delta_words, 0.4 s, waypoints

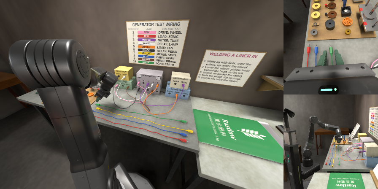R -323 431 566, -59 79 16, 26 0 96, 26. Base. Head -42 34. Camera 500, 0 57 82, 100 0 0

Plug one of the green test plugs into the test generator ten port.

R left 19 down 45 away 4 B500500500
